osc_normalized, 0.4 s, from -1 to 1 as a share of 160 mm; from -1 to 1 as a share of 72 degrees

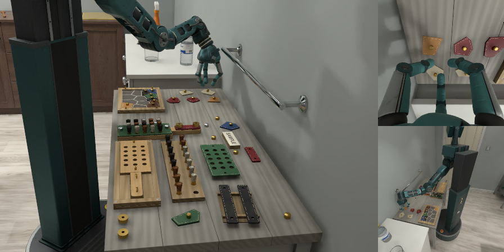R 215 526 72, 3 -3 -100, -99 -12 -2, 33, tips 0 -25 152, 22 12 152, -21 12 152. Base. Camera 821 -853 576, -40 81 -43, 89 46 5

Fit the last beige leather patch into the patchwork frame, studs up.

[0.204, -0.040, -0.161, 0.011, 0.018, -0.032, 0.55, 0.000, 0.000, 0.000, 0.000, 0.000, 0.000, 0.000, 0.000, 0.000, 0.000, 0.000, 0.000]
